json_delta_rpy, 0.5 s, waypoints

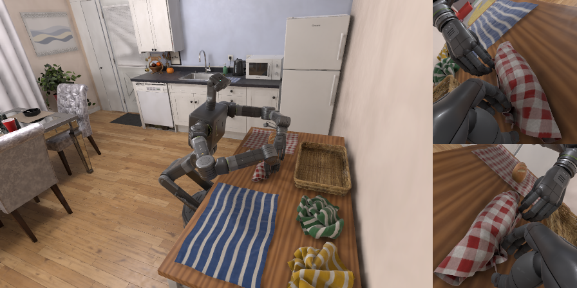R 498 -268 892, 0 0 -100, 1 100 0, 41, tips 15 21 125, 21 78 125, 4 77 125, -12 75 122, -28 79 110. L 506 -87 893, 0 0 -100, 1 100 0, 40, tips 15 -18 125, 22 -72 127, 3 -74 127, -14 -75 123, -29 -76 111. Base. Camera 674 -1342 1674, -36 80 -48, 92 38 -6

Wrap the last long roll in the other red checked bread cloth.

{"right": {"position": {"x": 12.8, "y": -7.5, "z": 2.4}, "grip": 0.57, "thumb": {"thumb_x": -0.5, "thumb_y": -9.4, "thumb_z": -0.7}, "index": {"index_x": 0.0, "index_y": 3.0, "index_z": 0.0}, "middle": {"middle_x": 0.0, "middle_y": 3.7, "middle_z": -0.3}, "ring": {"ring_x": 0.0, "ring_y": 7.0, "ring_z": 0.0}, "little": {"little_x": 0.5, "little_y": 5.6, "little_z": -1.5}}, "left": {"position": {"x": 13.8, "y": 8.3, "z": 1.3}, "grip": 0.57, "thumb": {"thumb_x": 0.2, "thumb_y": 6.2, "thumb_z": -0.6}, "index": {"index_x": -1.2, "index_y": -9.5, "index_z": -1.4}, "middle": {"middle_x": 0.9, "middle_y": -6.9, "middle_z": -1.5}, "ring": {"ring_x": 2.0, "ring_y": -7.0, "ring_z": -1.0}, "little": {"little_x": 2.0, "little_y": -8.0, "little_z": -1.0}}}
